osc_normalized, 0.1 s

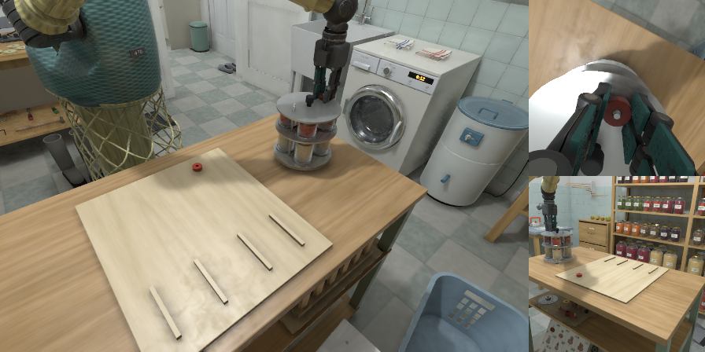R 868 154 203, 0 0 -100, 99 -14 0, 25. Base. Camera 1171 -624 565, -41 64 -65, 82 57 3

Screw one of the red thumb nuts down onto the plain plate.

[0.000, 0.000, 0.000, 0.000, 0.000, 0.000, 0.36, 0.000, 0.000, 0.000]
